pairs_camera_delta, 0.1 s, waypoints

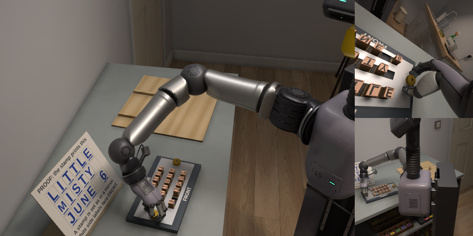R -67 260 1142, -1 79 61, 74 41 -53, 32, tips 13 17 104, 20 61 105, 5 62 105, -8 33 55. Base. Camera 935, 0 -80 -61

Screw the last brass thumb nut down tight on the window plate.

position x=-1 y=+2 z=-2 rotation rx=-0.2 ry=-37.7 rz=-28.9 grip=-1 thumb thumb_x=-1 thumb_y=+0 thumb_z=+0 index index_x=+0 index_y=-1 index_z=+0 middle middle_x=+0 middle_y=-1 middle_z=+0 ring ring_x=+0 ring_y=+0 ring_z=+0 | base forward=+0 left=+0 turn_left=+0.0
